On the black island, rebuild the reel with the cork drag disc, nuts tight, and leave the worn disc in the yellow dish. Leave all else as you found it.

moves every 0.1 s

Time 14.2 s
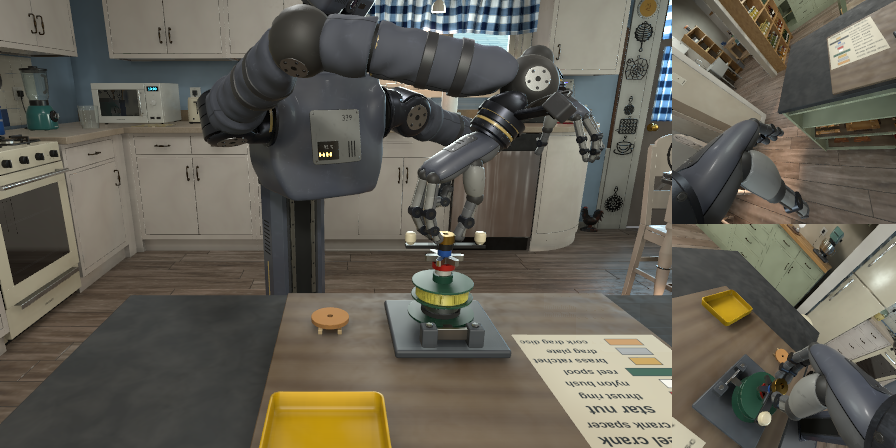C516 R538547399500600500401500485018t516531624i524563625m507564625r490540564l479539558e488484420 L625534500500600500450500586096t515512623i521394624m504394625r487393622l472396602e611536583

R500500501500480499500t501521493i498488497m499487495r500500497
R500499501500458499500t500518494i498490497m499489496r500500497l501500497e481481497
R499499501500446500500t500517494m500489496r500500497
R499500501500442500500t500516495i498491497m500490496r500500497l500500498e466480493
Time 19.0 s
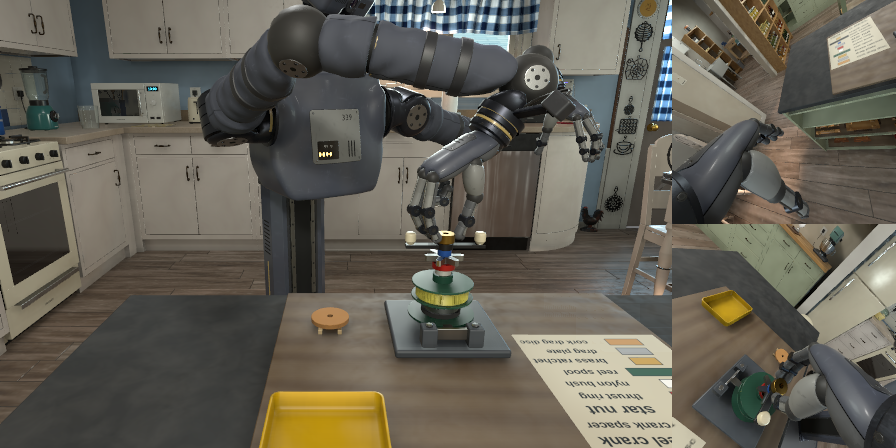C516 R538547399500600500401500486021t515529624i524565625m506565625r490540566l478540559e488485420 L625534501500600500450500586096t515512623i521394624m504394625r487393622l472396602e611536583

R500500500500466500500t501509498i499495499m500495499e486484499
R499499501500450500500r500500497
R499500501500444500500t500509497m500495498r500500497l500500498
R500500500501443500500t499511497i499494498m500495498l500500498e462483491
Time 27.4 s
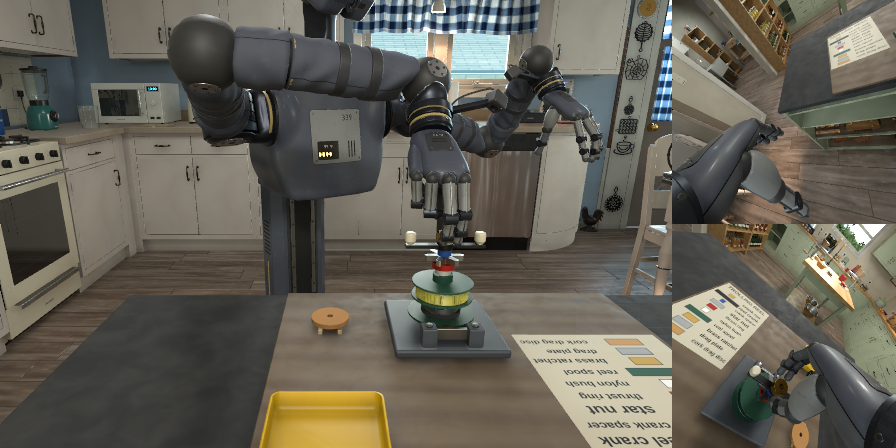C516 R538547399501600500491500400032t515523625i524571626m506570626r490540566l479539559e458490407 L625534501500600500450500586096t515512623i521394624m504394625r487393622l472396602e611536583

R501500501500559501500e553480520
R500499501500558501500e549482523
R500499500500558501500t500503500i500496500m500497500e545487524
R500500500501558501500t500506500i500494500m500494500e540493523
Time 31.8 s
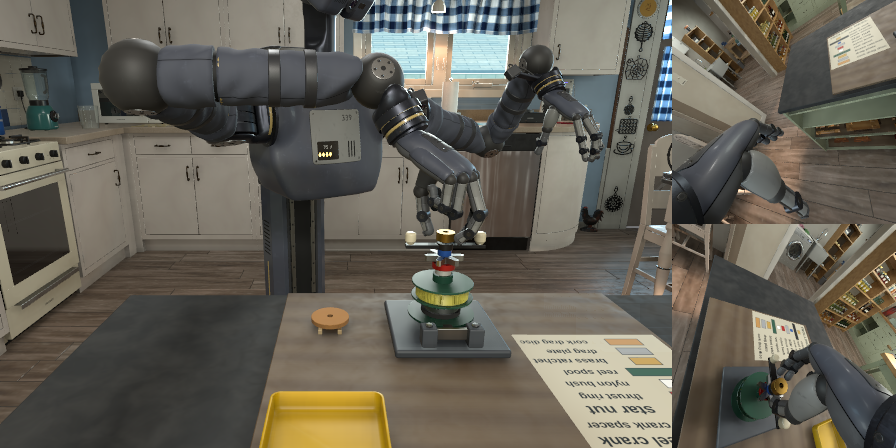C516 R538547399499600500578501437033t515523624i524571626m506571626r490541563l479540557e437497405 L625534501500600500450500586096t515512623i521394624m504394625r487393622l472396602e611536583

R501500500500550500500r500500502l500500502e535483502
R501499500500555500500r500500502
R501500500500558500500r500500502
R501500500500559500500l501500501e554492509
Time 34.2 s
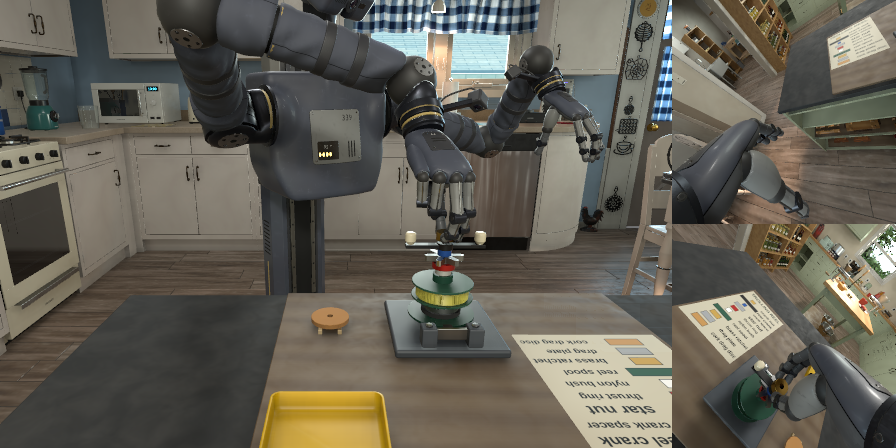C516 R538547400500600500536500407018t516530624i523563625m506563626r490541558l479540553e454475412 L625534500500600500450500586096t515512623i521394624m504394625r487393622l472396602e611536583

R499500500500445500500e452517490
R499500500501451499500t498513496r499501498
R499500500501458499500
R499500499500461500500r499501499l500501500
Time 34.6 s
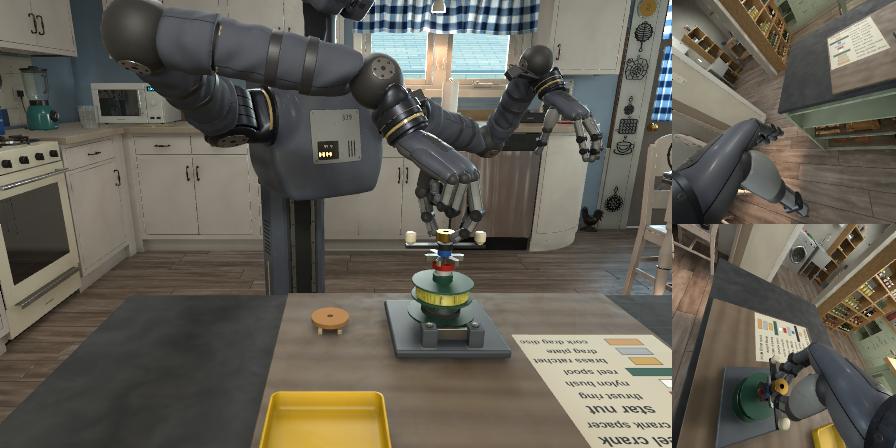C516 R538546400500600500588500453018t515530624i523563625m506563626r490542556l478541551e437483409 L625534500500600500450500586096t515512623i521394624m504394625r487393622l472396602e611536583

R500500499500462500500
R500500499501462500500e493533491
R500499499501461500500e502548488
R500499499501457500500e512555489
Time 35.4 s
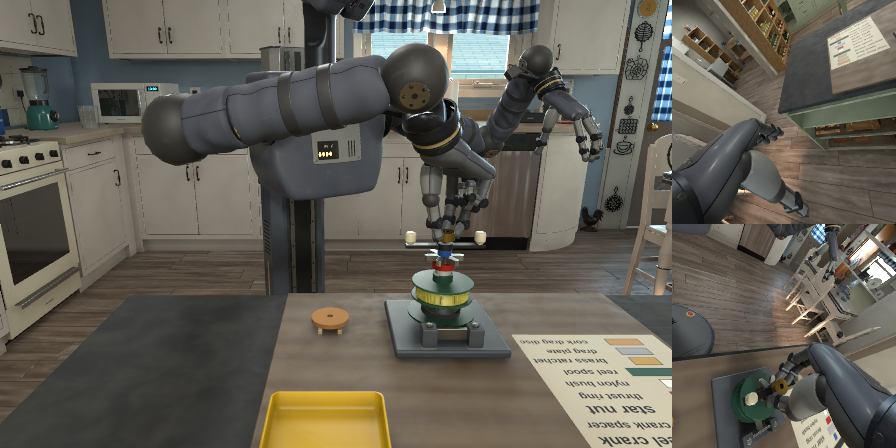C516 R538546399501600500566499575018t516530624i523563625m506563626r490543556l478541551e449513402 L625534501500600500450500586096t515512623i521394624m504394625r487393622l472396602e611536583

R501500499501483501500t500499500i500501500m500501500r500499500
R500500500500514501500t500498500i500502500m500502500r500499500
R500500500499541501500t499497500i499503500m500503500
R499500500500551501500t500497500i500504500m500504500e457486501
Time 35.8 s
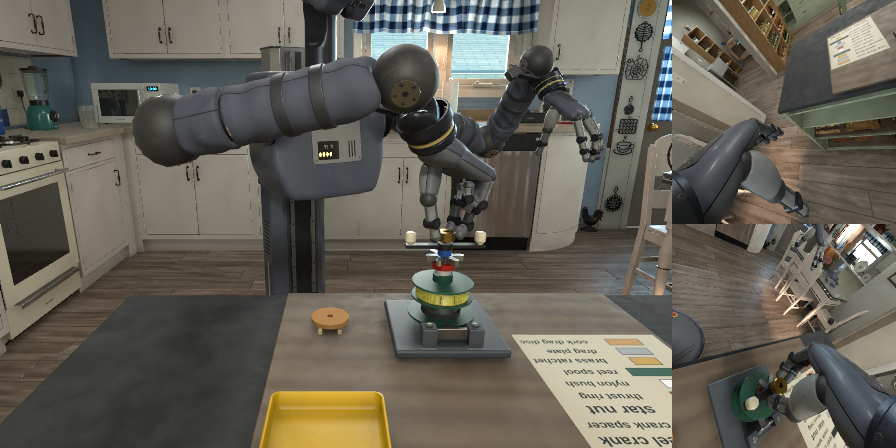C516 R538547399500600500586500551024t516527624i523566626m506566626r490542556l478541551e446513402 L625534500500600500450500587096t515512623i521394624m504394625r487393622l472396602e611536583

R499499501500549500500t500496500i500505500m500505500r500499502l500499501
R500499501500546500500t500497500r500499506l501498505
R501500501500544500500r500499506l500499504e485480503
R500500501500543500500m501501500r500499503
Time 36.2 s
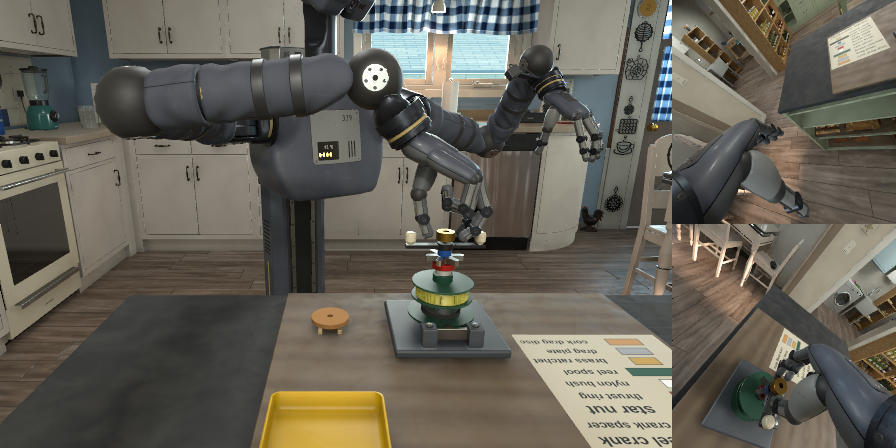C516 R538546399499600500599501484032t515524624i524571626m506570626r490541562l478540555e434505404 L625534501500600500450500586096t515512623i521394624m504394625r487393622l472396602e611536583

R500500502500543499500r500500502l500500502e502476503
R501501501500543499500r500500502
R501499500500544500500e521480502
R501500500501549500500r500500502l501500502
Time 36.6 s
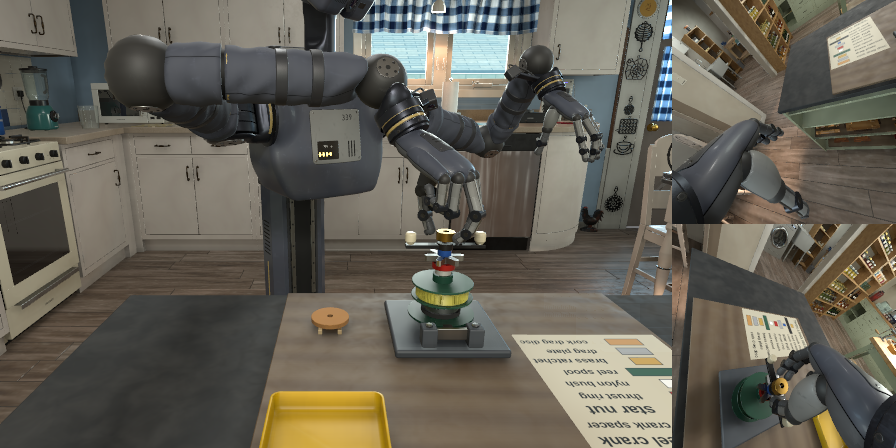C516 R538546400500600500568500427032t515524624i524571626m507571626r490540564l478540557e439496405 L625534501500600500450500586096t515512623i521394624m504394625r487393622l472396602e611536583

R501500500500555500500r500500502
R501500500500558501500e552487505
R501499499500559501500l500500501
R501500500500558501500e554487514
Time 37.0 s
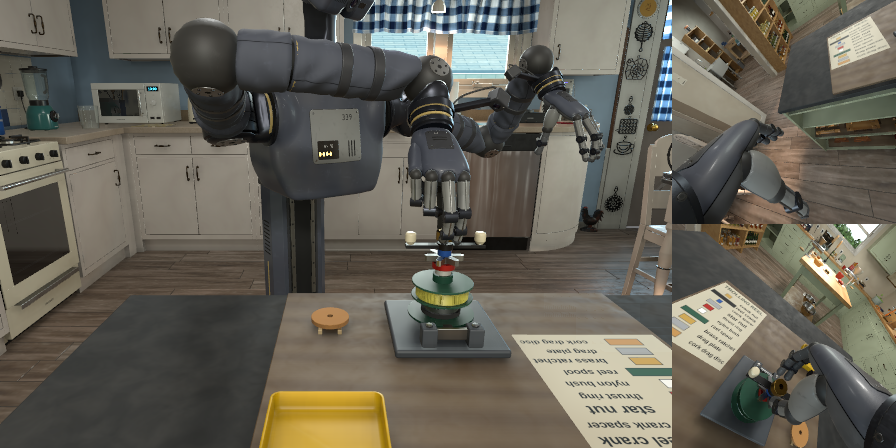C516 R538546399501600500489500401032t515523624i524571626m507571626r490540566l479540559e459491407 L625534501500600500450500586096t515512623i521394624m504394625r487393622l472396602e611536583

R501501501501558501500e552478521
R500500500500559501500e549477525
R500499500500558501500t500503501i500496500m500496500e545483526
R500499500500558500500t500504501i500494500m500494500e539492523
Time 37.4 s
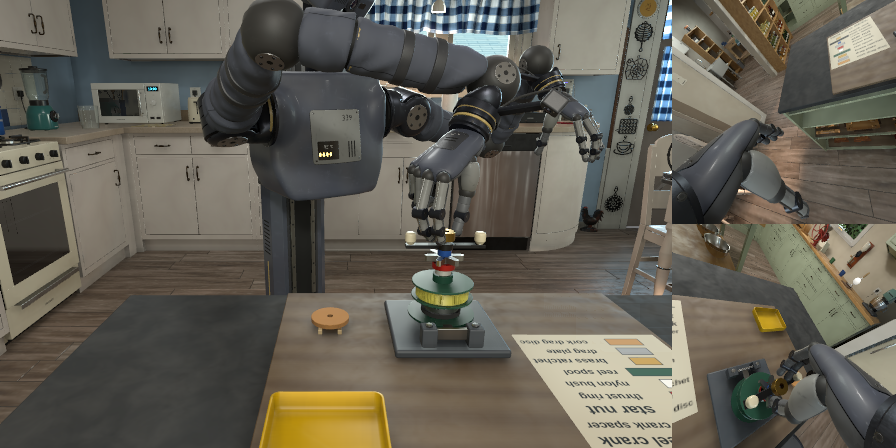C516 R538546399500600500416500446029t515525625i524569626m507569626r490540566l478540559e480482416 L625534501500600500450500586096t515512623i521394624m504394625r487393622l472396602e611536583

R500499500500555500500t500505500i500494500m500494500e532500518
R500500500500535500500t500506500i500494500m500494500e520502511
R500500500500513500500t499506500i500494500
Rt500501500i500498500m500497499
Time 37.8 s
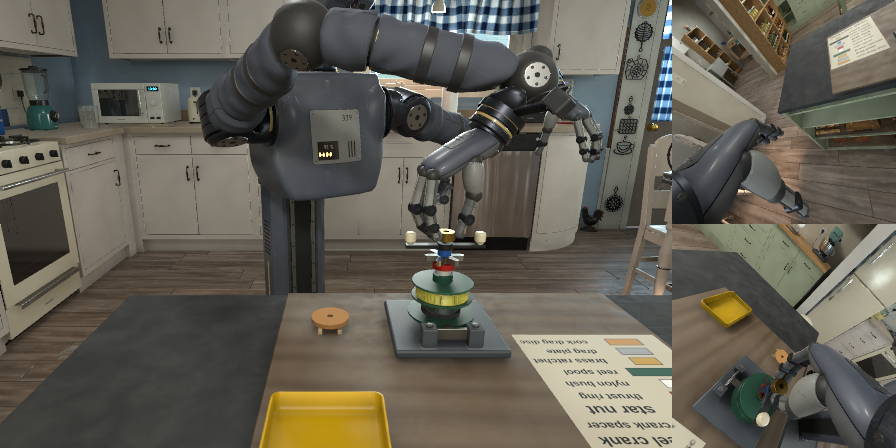C516 R538546399500600500401500486021t515528625i524563626m507565627r490540566l478540559e489482422 L625534500500600500450500586096t515512623i521394624m504394625r487393622l472396602e611536583

Rt500506498i499497499m499495498
R501501501501496500500t501512496i499495498m499493497r500500497l501500498
R500500500501478500500t502518494i498491497m499491496
R500500501500456499500m500490496r500500497l501500497e480479498
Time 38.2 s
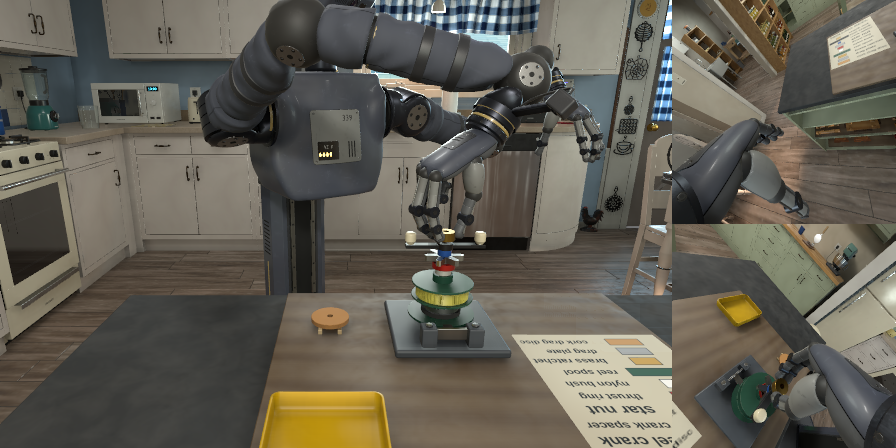C516 R538546399500600501407500464018t517531624i524563626m506564626r490540563l479540557e487481421 L625534500500600500450500586096t515512623i521394624m504394625r487393622l472396602e611536583

R500499501500445499500t500516495r500500497
R499499501500443500500i499491497l500500498
R499500501500443500500r500500497l500500498e459485490
R500499500500442500500
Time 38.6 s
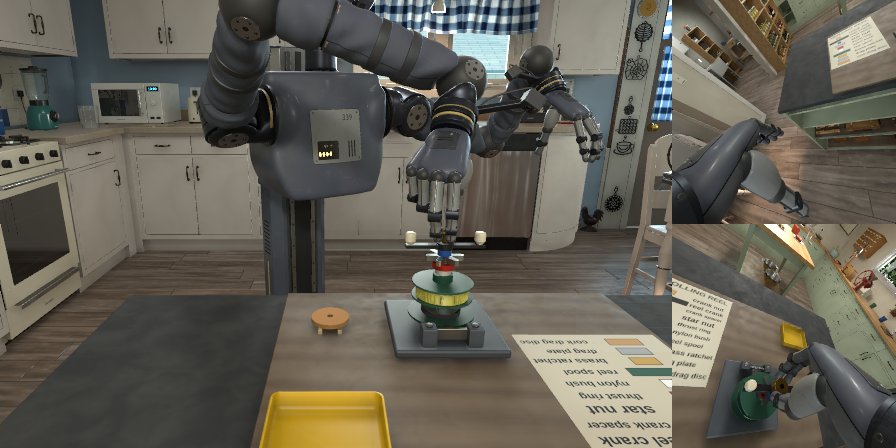C516 R538546399499600500467500406018t517530624i524562625m507564626r490540560l479540555e473472418 L625534501500600500450500586096t515512623i521394624m504394625r487393622l472396602e611536583

R499499500500442499500t498516495r500501497l500501498e450497487
R499500500500443499500
R499500500500444500500r500501498l500501498e447511487
R499499500500446500500
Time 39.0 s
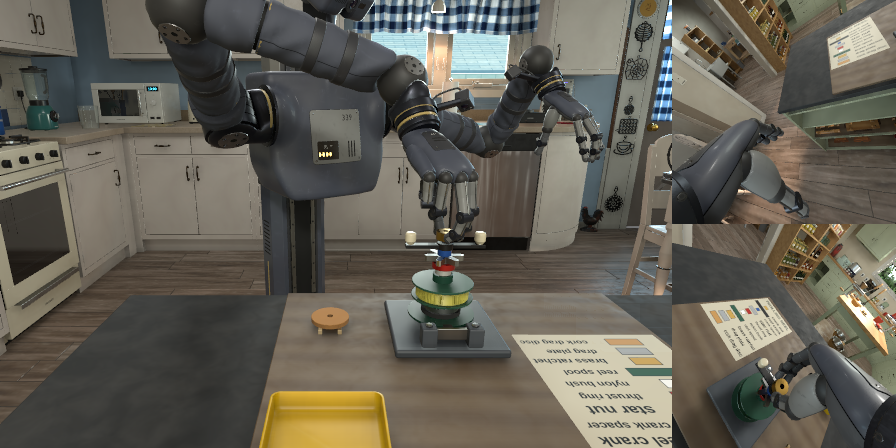C516 R538546400499600500551501414018t516530624i524562625m507564626r490541558l478541552e451474413 L625534501500600500450500586096t515512623i521394624m504394625r487393622l472396602e611536583

R499499500500451499500r500501498l500501498
R499500499501457499500e469518493
R499499499501460500500
R499499499500462500500
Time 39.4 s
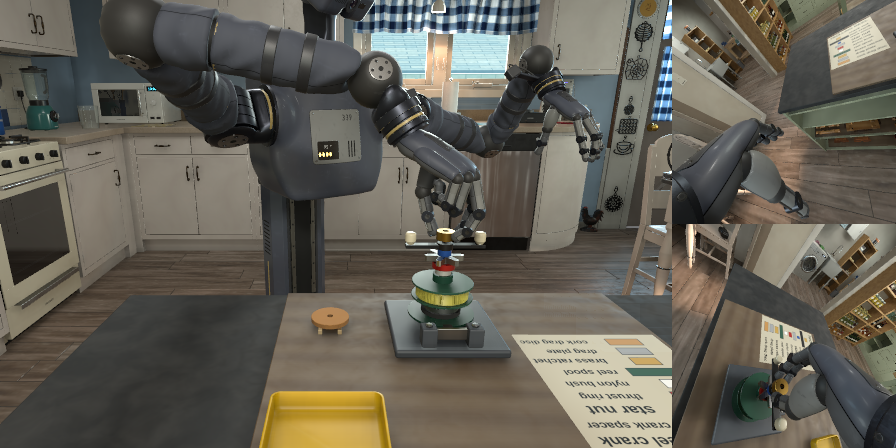C516 R538546400499600500593501463018t516530624i524562625m507564626r490542556l478542551e437482409 L625534501500600500450500586096t515512623i521394624m504394625r487393622l472396602e611536583

R500500499501463499500e490534489
R500499499501463499500e497545487
R499500499500460500500e507554487
R500501498500455500500e520557489
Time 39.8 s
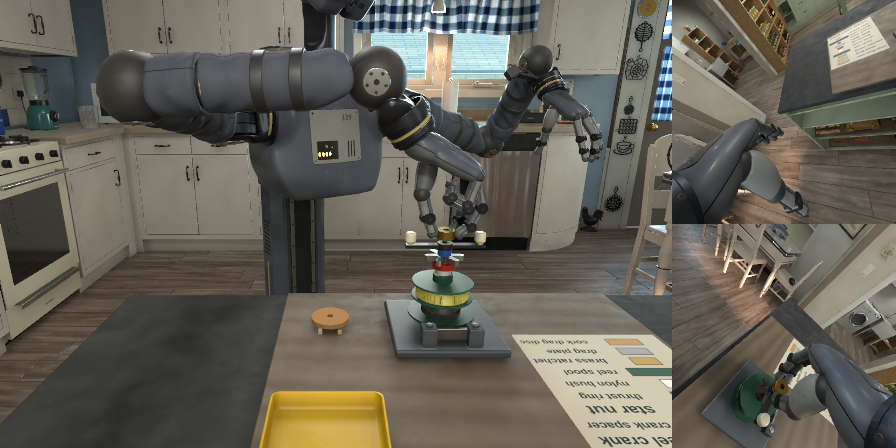C516 R538546400500600500598500521018t515530624i524562625m507564626r490542556l478542551e436500404 L625534501500600500450500586096t515512623i521394624m504394625r487393622l472396602e611536583

R500501498500451500500
R500501498500447500500
R500499499500454500500
R501496499500475500500
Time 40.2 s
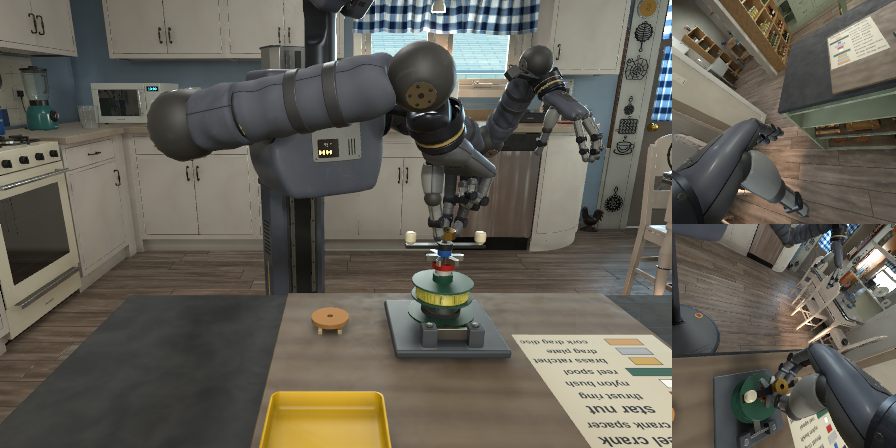C516 R538546399501600501563499578018t515530624i524562625m507564626r490542556l478542551e451512403 L625534501500600500450500586096t515512623i521394624m504394625r487393622l472396602e610536584

R501494499
hold
R499499501t502517495i499493498r499501500
hold
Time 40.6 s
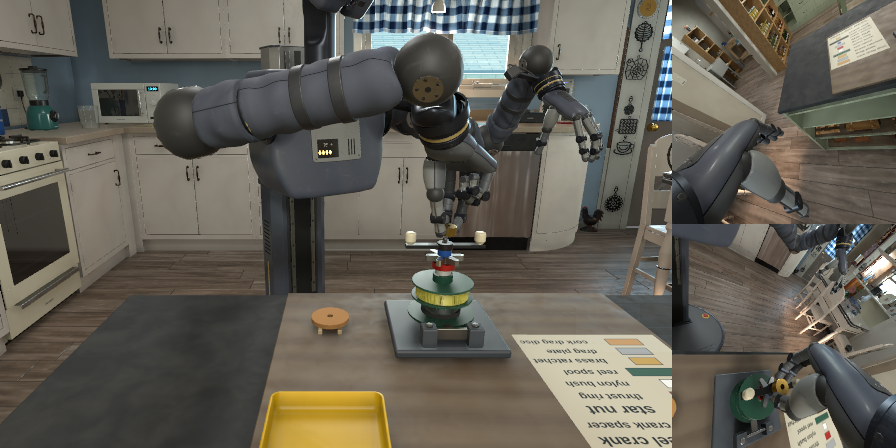C516 R538544399501600500561499579018t515530624i524562625m507564626r490542556l478542551e453511403 L625534501500600500450500586096t515512623i521394624m504394625r487393622l472396602e610536583

R500500500500500501500
hold
hold
R497493499500512500500
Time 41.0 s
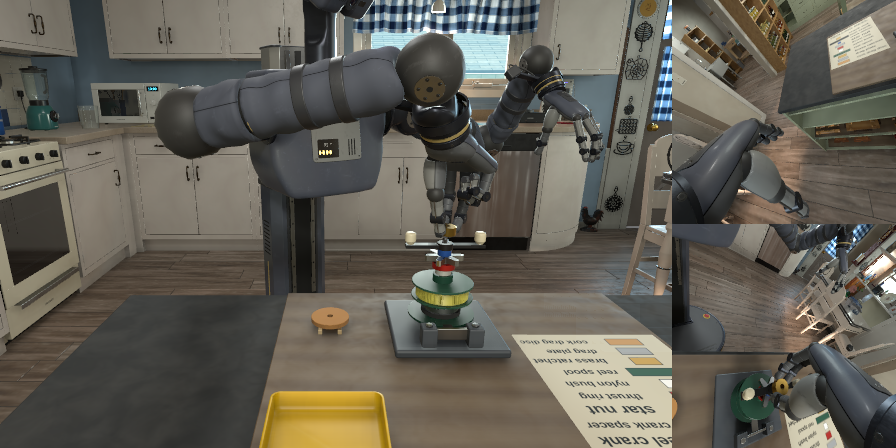C516 R538544399500600500563500578018t515530624i524562625m507564626r489543556l478542551e453511403 L625534501500600500450500586096t515512623i521394624m504394625r487393622l472396602e610536583

R493487496500524500500
R479485490500534500500
R467489484500542500500e439490505
R461500480500545500500e435493510
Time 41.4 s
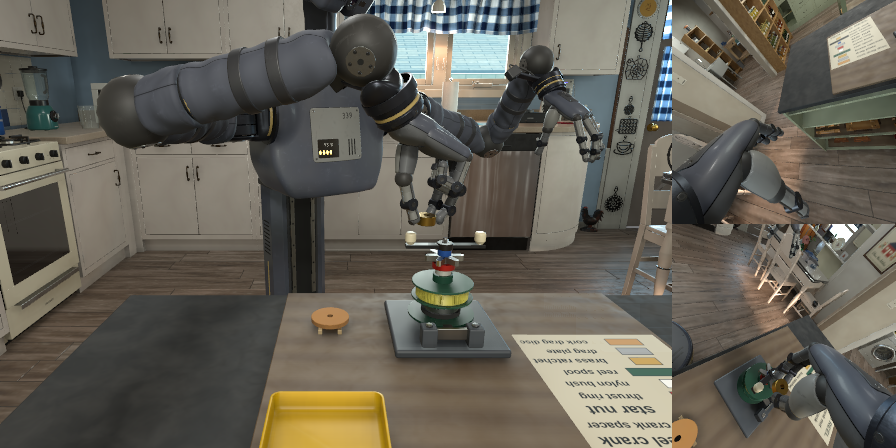C516 R527539394500600500595500533018t515530624i524562625m507564626r489543556l478542551e435508403 L625534501500600500450500586096t515512623i521394624m504394625r487393622l472396602e610536583

R461512480500545500500e440497514
R466526483500545500500
R473535487500545500500
R480541491500544500500
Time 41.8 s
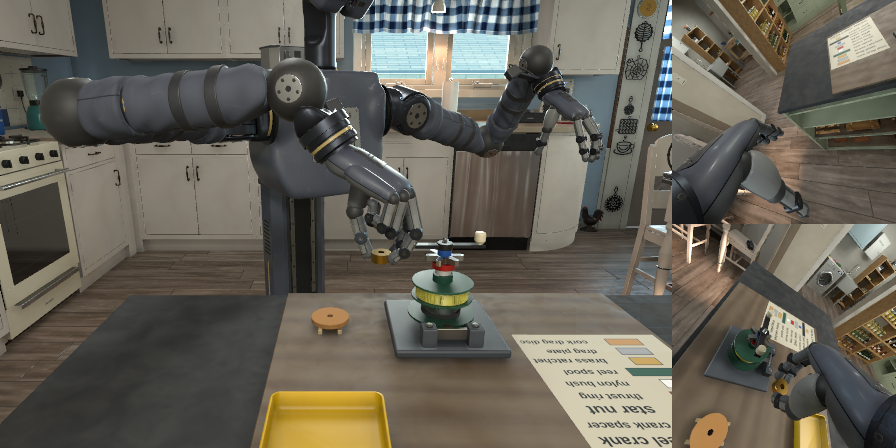C516 R513552387500600500594500466018t515530624i524562625m507564626r489543556l478542551e413508409 L625534501500600500450500586096t515512623i521394624m504394625r487393622l472396602e610536583

R486542493500544500500
R491544495500544500500
R495545496500543500500
R498542497500538500500e523514491
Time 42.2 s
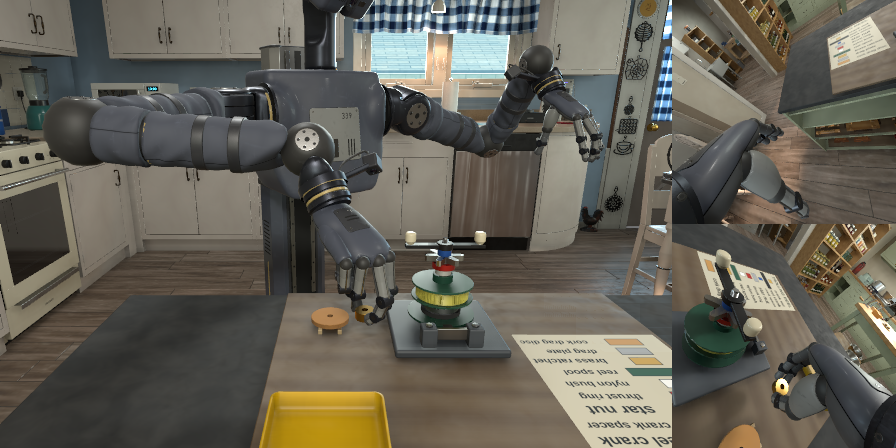C516 R510571385500600501555500417018t515530624i524562625m507564626r489543556l478542551e413514409 L625534501500600500450500586096t515512623i521394624m504394625r487393622l472396602e610536583

R499536499500531500500
R500524500499520500500
R500512500t502514495i498494498m499492496
Rt501506498i499498499m500496498
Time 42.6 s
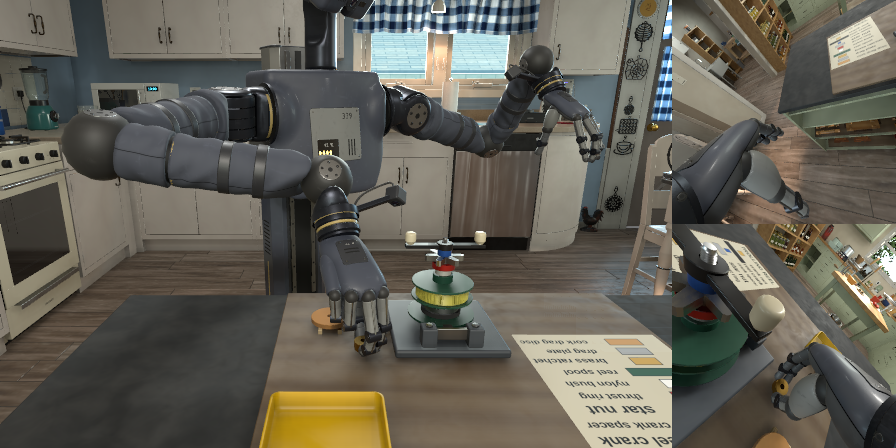C516 R509580385501600500534500406018t516530624i524562625m506564626r489543556l478542551e420518407 L625534501500600500450500586096t515512623i521394624m504394625r487393622l472396602e611536583

R500500500500500501500t500499500i500501500m500501500
Rt499498500i501502500m500502500
Rt499497500i500503500m500503500
Rt500497500i500504500m500504500
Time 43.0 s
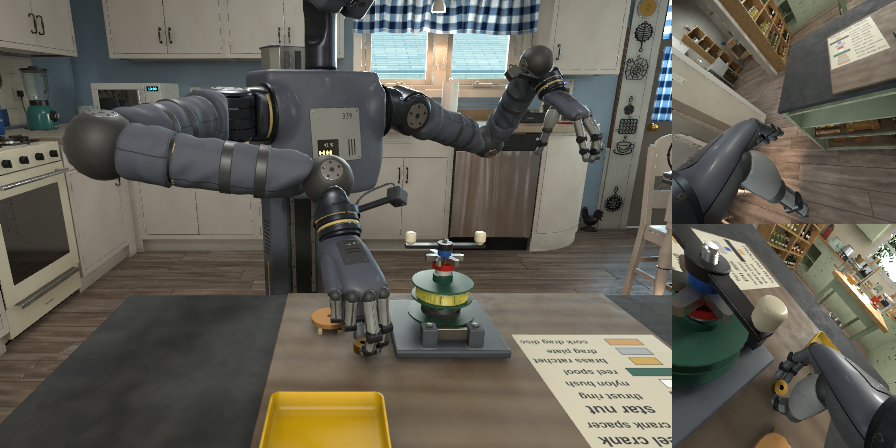C516 R509580385500600500534500406024t515527624i524565625m506567626r489543556l478542551e421518407 L625534501500600500450500586096t515512623i521394624m504394625r487393622l472396602e611536583

Rt500495500i500506500m500506500r500499502l500499503
Ri500505500m500504500r500498506
Rt500498500r500499505l501498506
R500494500l501499503
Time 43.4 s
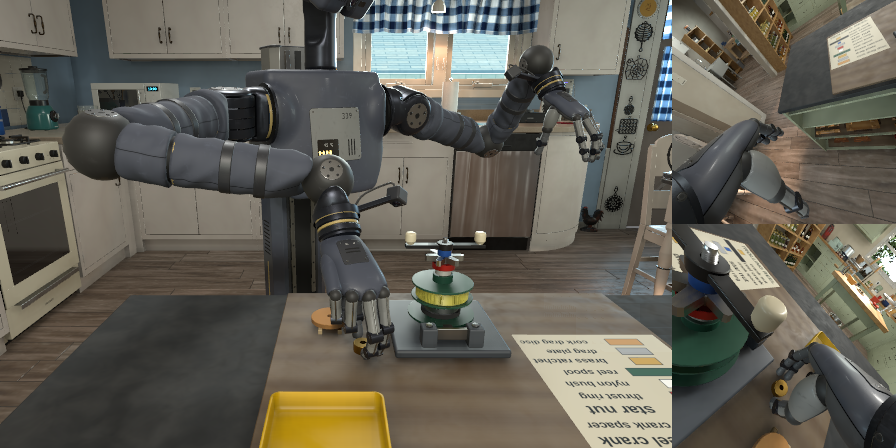C516 R509580385500600500534500406033t515523624i524570625m506571626r490541561l478540556e421518407 L625534501500600500450500586096t515512623i521394624m504394625r487393622l472396602e611536583

R500486500i499501500r500500502l500500503
R499486500r500500502l500500502
R499493500
Rr500500502
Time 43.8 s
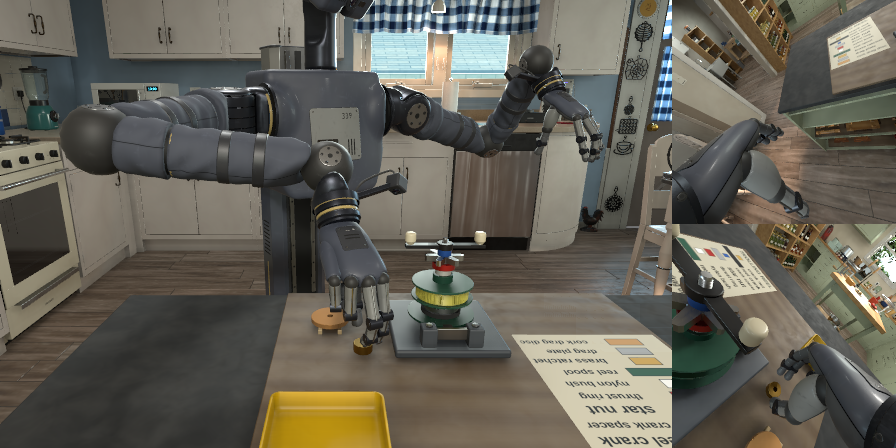C516 R509575385500600500534500406033t515523624i523571625m506571626r490541564l478540558e420517407 L625534501500600500450500586096t515512623i521394624m504394625r487393622l472396602e611536583

Rl501500501
hold
Rt500499501i500502501m500499499r500500501
Rt500491502i499511502m499488492
Rt500478501i496523501m499478477
Rt500471498i495529498m499477462r500499501l500500501
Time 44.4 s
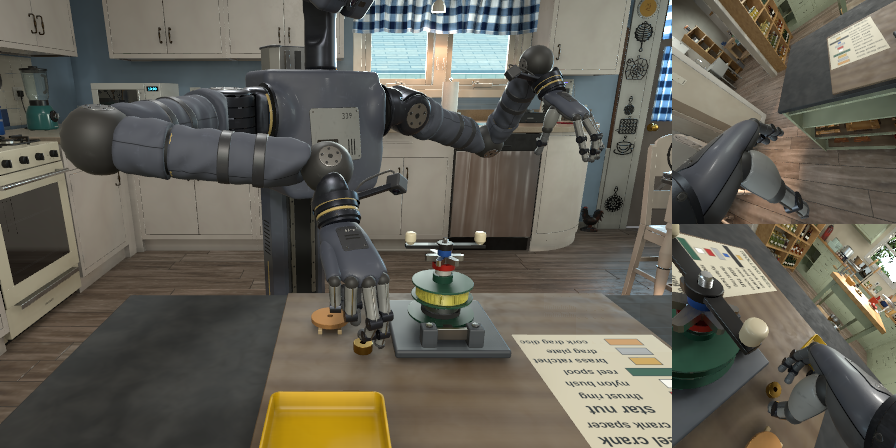C516 R509575385500600500534500406042t515514626i522583627m507558616r490541565l479540559e420517407 L625534501500600500450500586096t515512623i521394624m504394625r487393622l472396602e611536583

Rt500474497i494523497m499485460
Rl500499501
Ri496504499m501499489
Rm501500496
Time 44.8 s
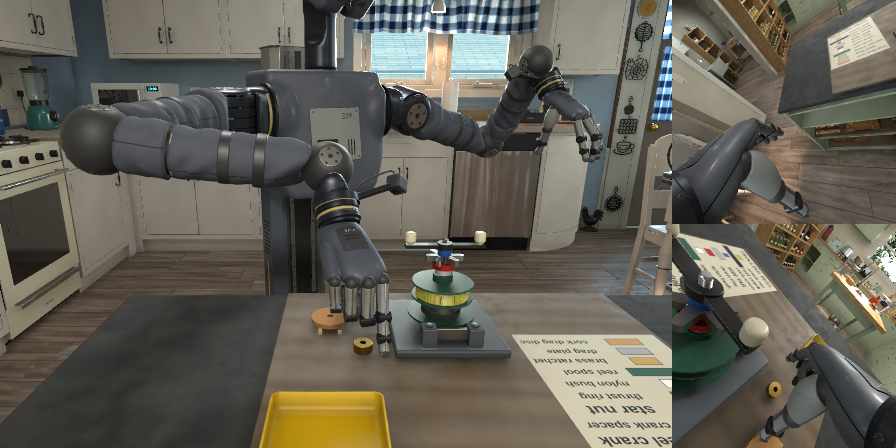C516 R509575385500600500534500406071t515488623i516605624m506543576r490540566l478539560e420517407 L625534501500600500450500586096t515512623i521394624m504394625r487393622l472396602e611536583

Rt500503501i499499500
R501491501500502500500t500513501i500491501
R501478501500505500500t500515501i500484500
R504464502500507500500i500484495
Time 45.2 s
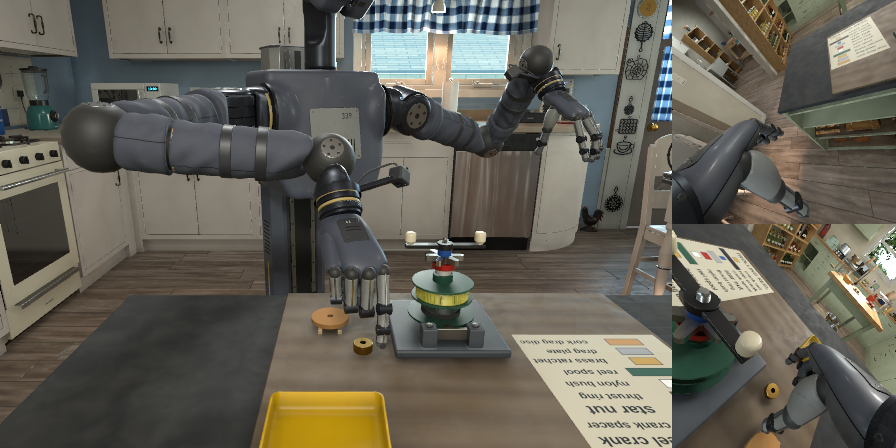C516 R510571385500600500530500405055t515499625i515595625m506544574r490540566l478539560e421515406 L625534500500600500450500586096t515512623i521394624m504394625r487393622l472396602e611536583

R507455503500508500500t500508495i500486486e513479496 Le500500499
R513453506500508500500t501510488i501488484e519477495
R519454510500508500500t501511483i501490489e529476495
R527462514501507500500t501509487i501490496
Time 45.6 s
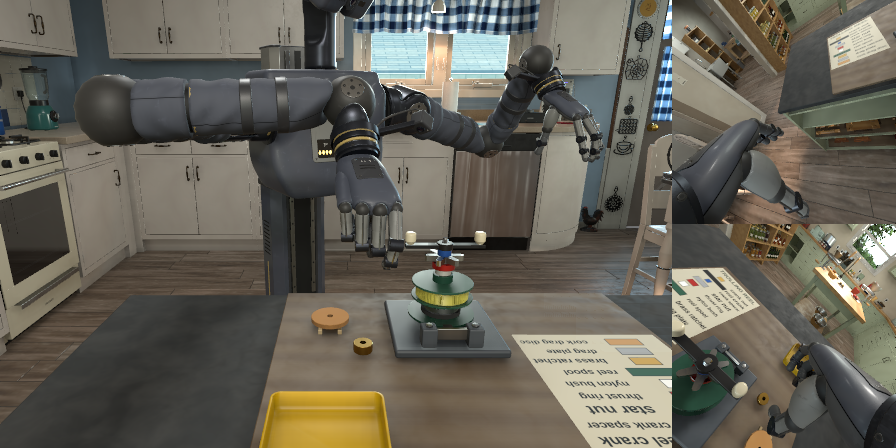C516 R515551388500600500518500402033t516513614i516577608m506544574r490540566l478539560e429506404 L625534501500600500450500586096t515512623i521394624m504394625r487393622l472396602e611536583

R535471518500507500500t500511493i500497499
R540484521500508501500t500505499
R542498522500508501500t500503499i501496499m500500499r500500499l501500499
R534508517500507500500t500501499i500497500m499500500r501500500l501500500
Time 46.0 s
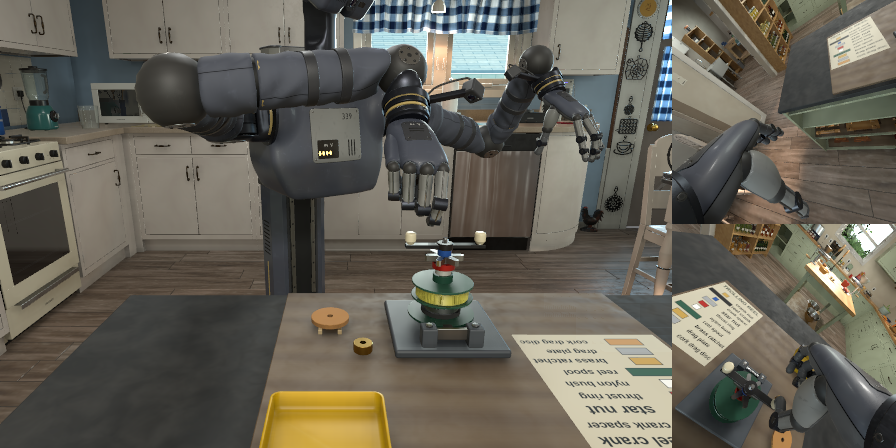C516 R529543395500600500508500400023t516521607i516573608m506544574r490540566l478539560e451501403 L625534501500600500450500586096t515512623i521394624m504394625r487393622l472396602e611536583

R519512510500507500500t500502499m500500501
R507509504500506499500m500500501
R502505501t501502499i501496499m500500499r500500499l500501499e506499501
R501503500t501500500i500499500m500500499r499500500l500501500
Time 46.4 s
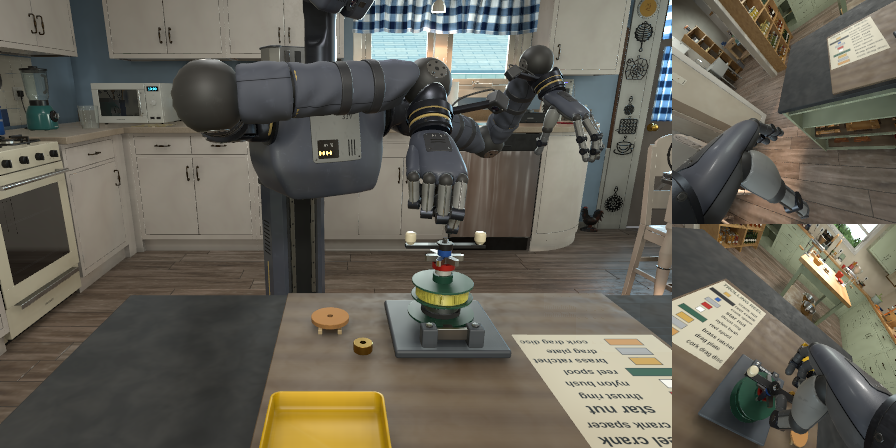C516 R537547399500600500499500400018t516523606i517569607m506544574r491540566l479539560e459502404 L625534500500600500450500586096t515512623i521394624m504394625r487393622l472396602e611536583

Rt501501500i500501500
Rt500500501m500500501
hold
Rl500499500
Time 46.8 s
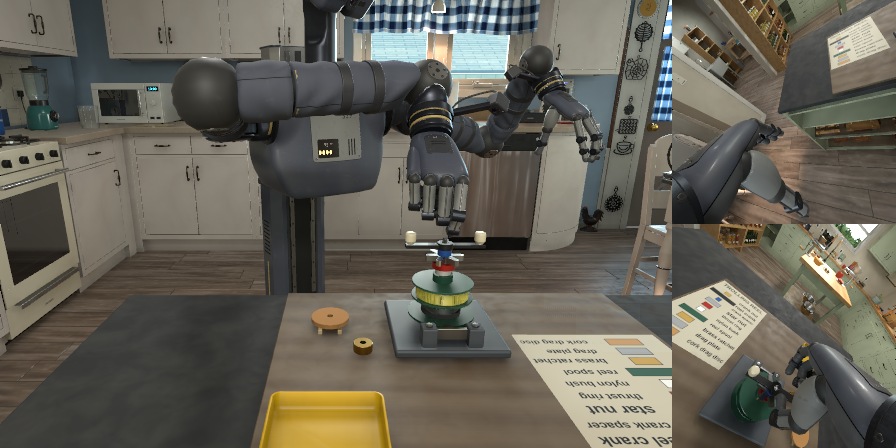C516 R537548399500600500499500400018t517524607i517570607m506543574r490540566l479540560e459502404 L625534501500600500450500586096t515512623i521394624m504394625r487393622l472396602e610536583

R499506500
R500516500t500501500i500499500
R500517500t500505499i500495500
R500509500
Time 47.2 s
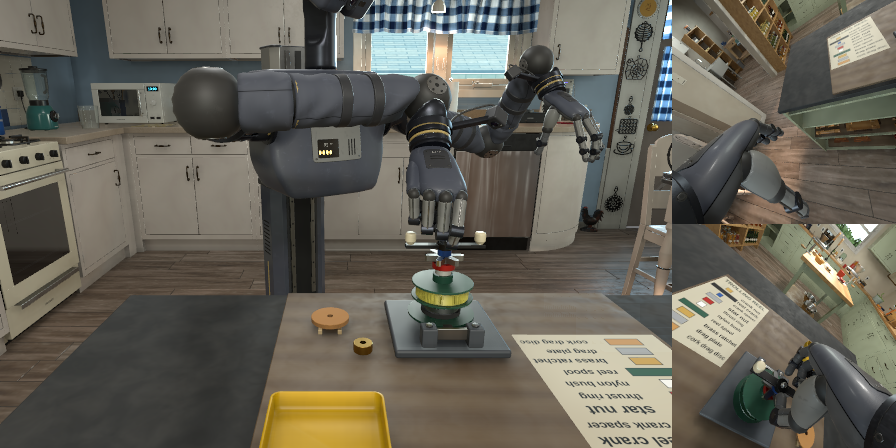C516 R537553399500600500499500400014t517526606i517568608m506543575r490540566l479539560e459505404 L625534500500600500450500586096t515512623i521394624m504394625r487393622l472396602e610536583

Rt500504500i500495500
Ri500495500
Ri500495500
R500499500t501502500i501495500
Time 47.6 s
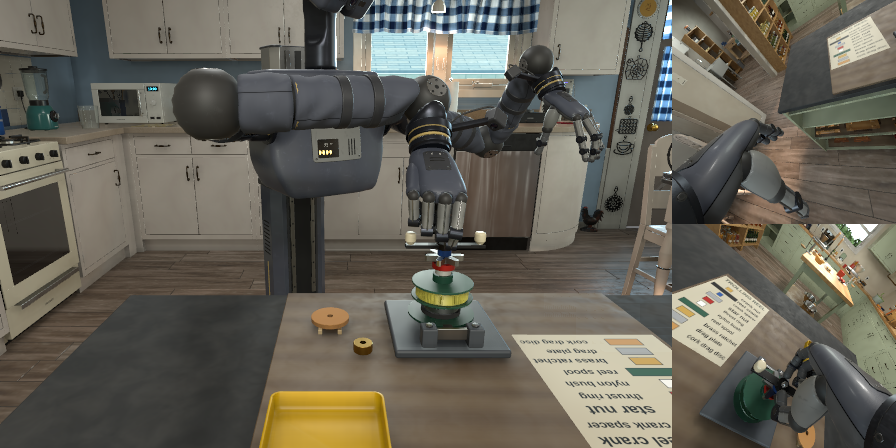C516 R537553399500600500499500400009t517529607i518562608m506543574r490540566l479539560e459505404 L625534501500600500450500586096t515512623i521394624m504394625r487393622l472396602e610536583

Rt501503500i501495500
Rt500502500i500497500
Rt500501498i500498498m500500499
Rt500504497i501496497m500500497r500500497l501501498
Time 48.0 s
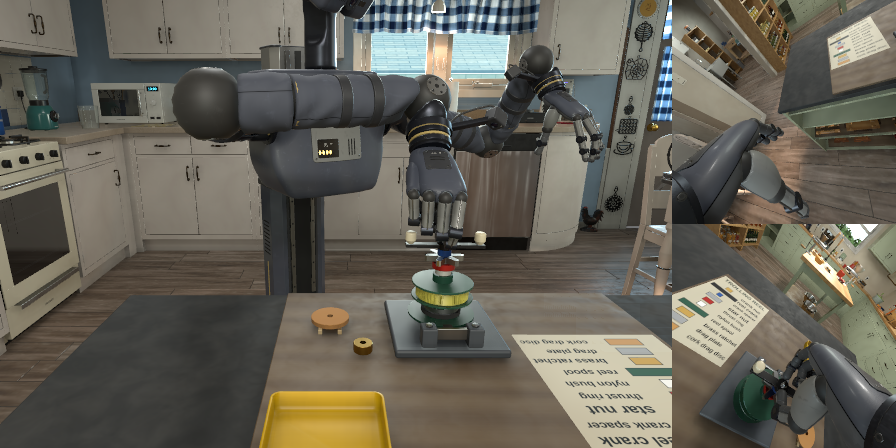C516 R537553399500600500499500400008t518530607i518561608m506543574r490540566l479539560e459505404 L625534501500600500450500586096t515512623i521394624m504394625r487393622l472396602e610536583

Rt500506497i501494496l501500497
R499494500m500500497r500500497l501500497
R499486500t500506497i501492496m500500497r500500497l501500497
R499480500i501492497m500500497r500500497
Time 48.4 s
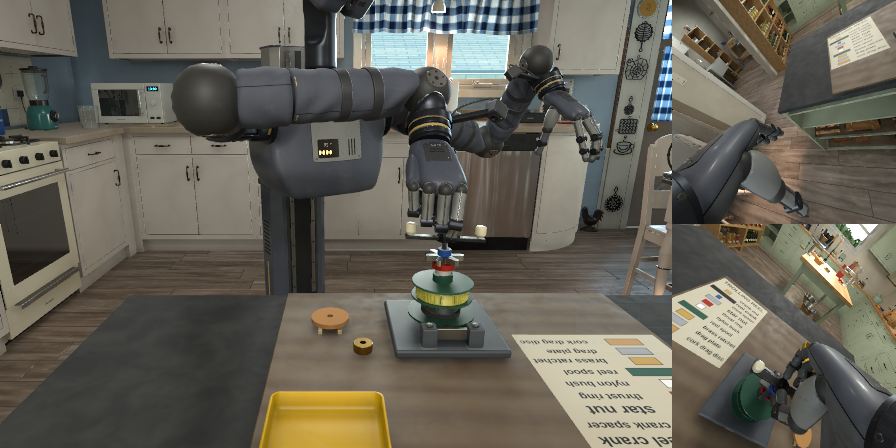C516 R537549399500600500499500400007t518530607i518562608m506543570r490540562l479539556e459504404 L625534501500600500450500586096t515512623i521394624m504394625r487393622l472396602e610536583

R499477499500499500500m500500497r500500497l500500498e498482502
R493485492500496501500m500500497r500501497l500500498e486479501
R483500483500494500500e475490499
R474514476500493500500m500500497r500501497l500501498
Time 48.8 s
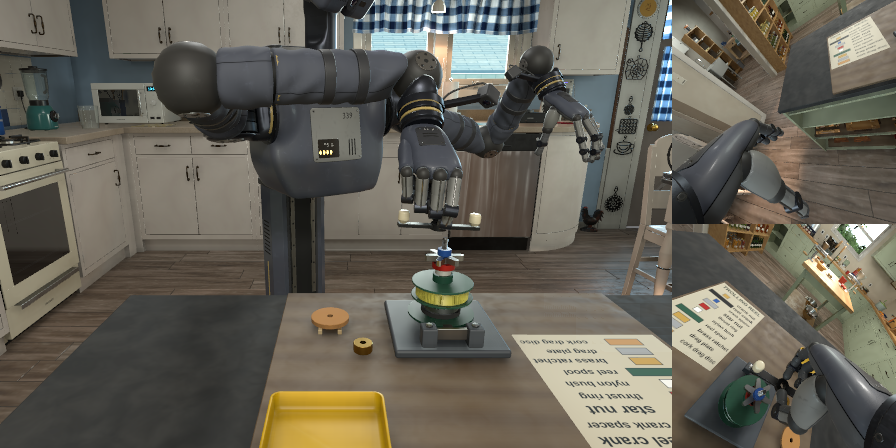C516 R532545394500600500506500400007t518530607i518561609m506544566r490541559l479539554e453498404 L625534501500600500450500586096t515512623i521394624m504394625r487393622l472396602e610536583

R469522471500492500500
R468526469500492500500
R469527470500492500500m500501498r500501499l500501499
R470530472500492500500
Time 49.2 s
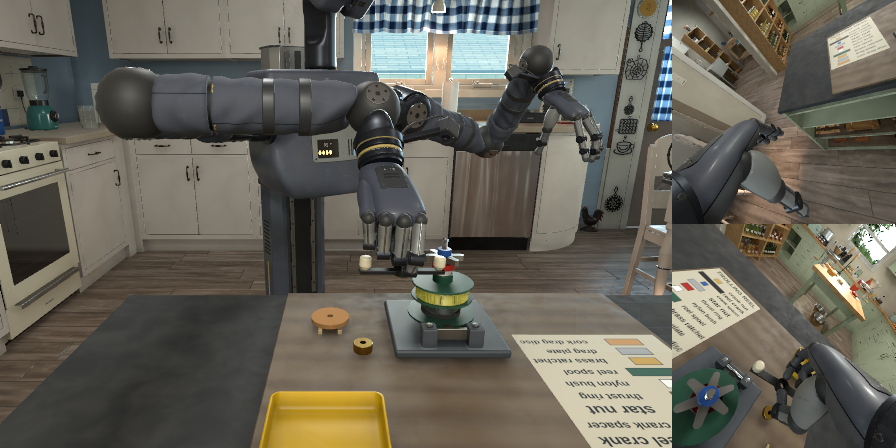C516 R519557381499600500518500402008t518530607i518561609m506544564r490541557l478541552e435505404 L625534501500600500450500586096t515512623i521394624m504394625r487393622l472396602e610536583

R472532473500492499500
R474535475500492499500m500501499r500501499l500501499
R477539478500493500500
R483539484499494500500
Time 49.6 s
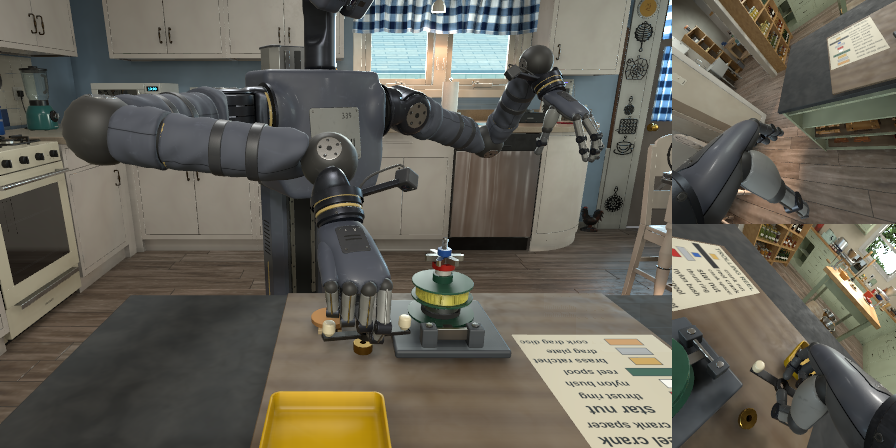C516 R508573371500600501529501404008t518530607i518561609m506545562r490542556l478542551e422513406 L625534500500600500450500586096t515512623i521394624m504394625r487393622l472396602e610536583

R491536491499494500500
R496526497500496500500
R499514500r499501500
R500504500t500503498i501496498
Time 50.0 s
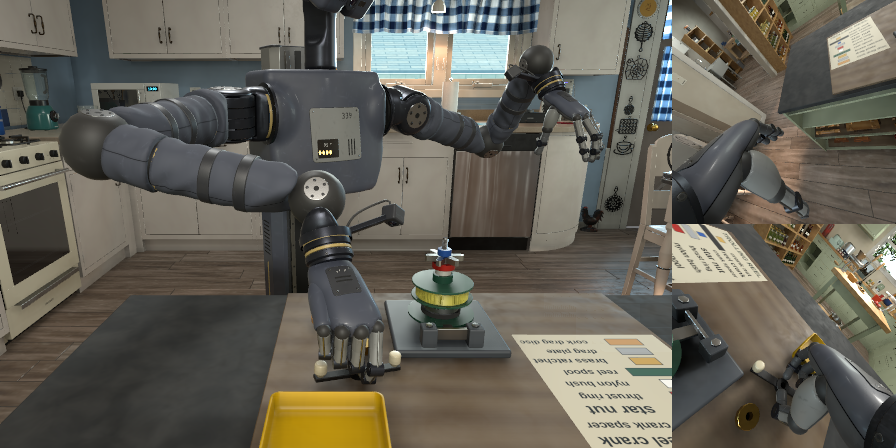C516 R506583369500600501534501406008t518530607i518561609m506545562r490543556l478542551e419518407 L625534500500600500450500586096t515512623i521394624m504394625r487393622l472396602e610536583

Rt500499500i500501500r500499500
Rt500498500i500502500r501499500
Rt500496501i500503500
R500499500t499494500i499507500m500499503r500499502l501499502
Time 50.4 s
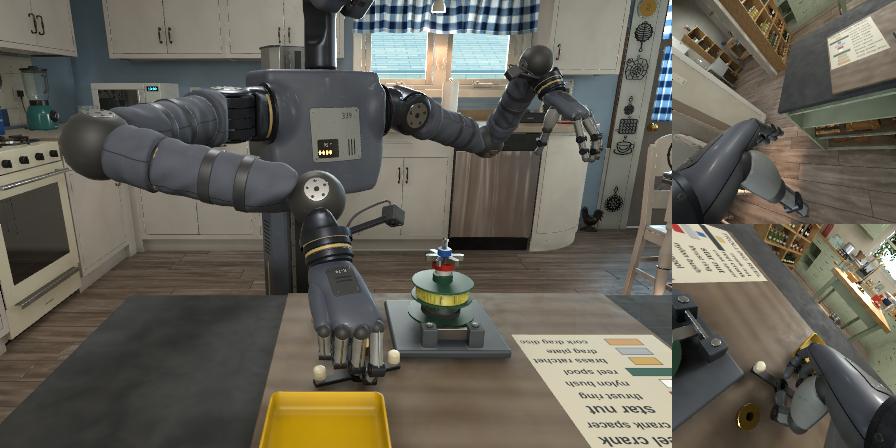C516 R506583369500600500534500406012t518527607i518564609m506545562r491542556l478542551e419518407 L625534501500600500450500586096t515512623i521394624m504394625r487393622l472396602e610536583

Rt499497499i499506499m500498507r500499503l500499503
Rm500498507r500499507l501498506
Ri500501499m500499507r500499506
Rm500500505l500500503
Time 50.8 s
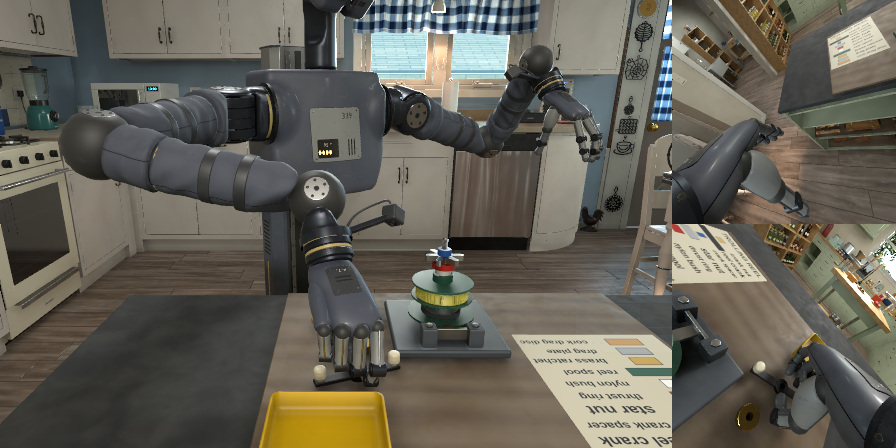C516 R506583369500600500534500406016t517525606i517569608m506543571r491540563l479540557e419518407 L625534501500600500450500586096t515512623i521394624m504394625r487393622l472396602e610536583

R500496500r499500502l500500502
R501483501m500501502r500500502l500500502e498491500
R504470504r500500502e500484499
R513461512500499499500m500500501
